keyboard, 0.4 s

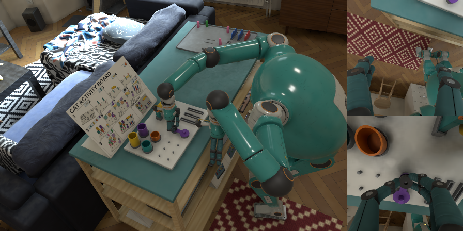R -156 1072 943, 0 100 0, 28 -1 96, 16, tips 0 -17 145, 12 15 145, -12 17 147. L 41 916 693, 0 100 0, 30 0 95, 126, tips 0 75 145, 12 -74 147, -12 -74 147. Base. Camera 1923, -11 72 69, 99 14 0

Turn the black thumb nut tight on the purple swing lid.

R> f1 q1 thumb 0 -19 8 index 0 11 4 middle 0 16 6
